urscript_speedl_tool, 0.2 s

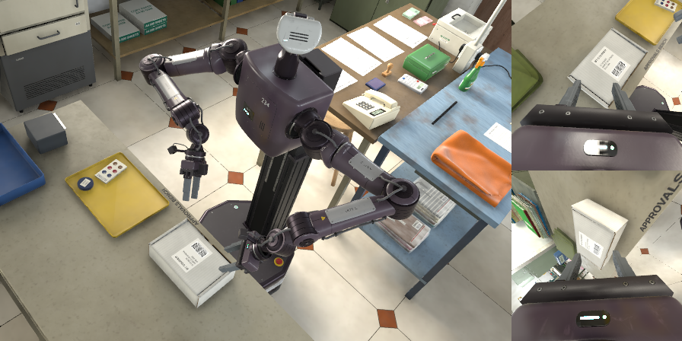R -3 1187 895, 0 72 -69, 38 64 67, 60. L 126 1175 667, -63 77 12, 19 0 98, 59. Base. Camera 1364, 14 74 65, 98 -18 0

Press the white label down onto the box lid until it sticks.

speedl(in_tool([0.000, 0.000, 0.000, 0.00, 0.00, 0.00]), a=5) # right
rq_move(117) # right
speedl(in_tool([0.000, 0.000, 0.000, 0.00, 0.00, 0.00]), a=5) # left
rq_move(119) # left
set_base([0.000, 0.000, 0.00])
